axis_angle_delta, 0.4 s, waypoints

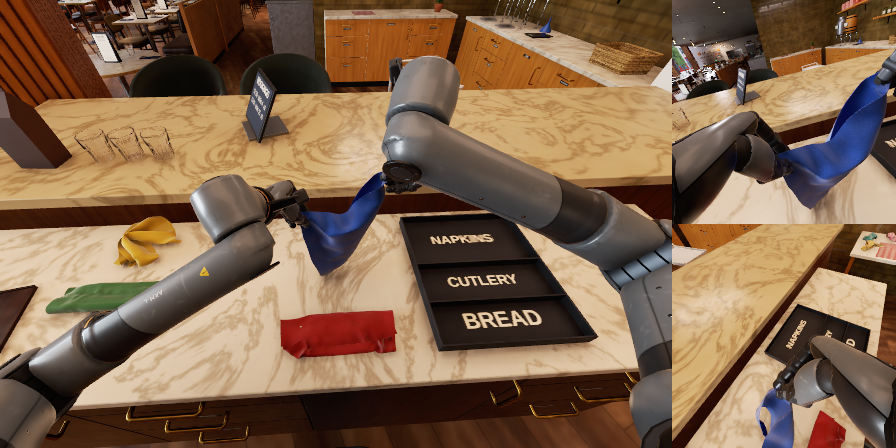R 564 -132 330, 42 44 -80, 19 -90 -40, 0, tips 14 42 124, 24 48 124, 6 50 126, -13 48 121. L 529 42 251, 14 -41 -90, -99 -13 -10, 0, tips 16 -41 124, 24 -52 125, 6 -49 126, -13 -48 121. Base. Head -3 46. Camera 131 -4 644, 69 -4 -72, -5 -100 0

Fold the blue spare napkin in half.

right position: -0.6 -0.5 -2.5; rotation: 0.60 0.79 -0.10 14.3; thumb: 0.6 3.0 -1.4; index: -0.2 -1.6 -0.8; middle: 0.0 -1.1 -0.6; ring: 0.0 0.0 0.0
left position: 0.5 1.1 0.8; rotation: 0.94 0.27 -0.21 10.9; thumb: 0.5 -2.9 -1.4; index: -0.2 1.9 -0.9; middle: 0.0 1.0 -0.6; ring: 0.0 0.0 0.0
base: 0.0 0.0 0.0
head: 0.1 0.1
